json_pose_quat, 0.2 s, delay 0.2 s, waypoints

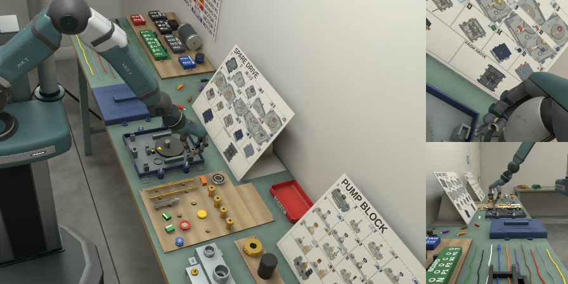R 169 573 80, 1 3 -100, 21 98 4, 8, tips 15 35 124, 24 57 126, 6 59 125. Base. Camera 1154 91 1109, -65 36 -67, 39 91 12
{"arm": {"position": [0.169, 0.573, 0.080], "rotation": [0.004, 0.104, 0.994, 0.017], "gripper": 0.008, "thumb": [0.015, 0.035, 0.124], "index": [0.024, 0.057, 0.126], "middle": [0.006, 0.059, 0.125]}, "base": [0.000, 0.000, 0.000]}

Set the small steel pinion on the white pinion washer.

{"arm": {"position": [0.083, 0.588, 0.070], "rotation": [0.003, 0.032, 0.999, 0.017], "gripper": 0.000, "thumb": [0.016, 0.046, 0.121], "index": [0.023, 0.052, 0.124], "middle": [0.006, 0.054, 0.123]}}
